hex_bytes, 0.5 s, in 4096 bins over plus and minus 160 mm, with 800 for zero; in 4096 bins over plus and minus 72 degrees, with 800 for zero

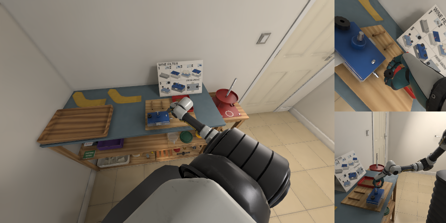R 52 677 549, 0 100 0, -42 0 91, 24, tips 16 28 124, 23 66 125, 6 67 125, -9 40 61, -21 39 56. Base. Head -41 50. Camera 1539, 0 77 64, 100 0 0

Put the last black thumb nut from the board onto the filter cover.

8C97F76477F57FC649E8D8008008008008008008008008007F68067C87F780D7DC800800800800800
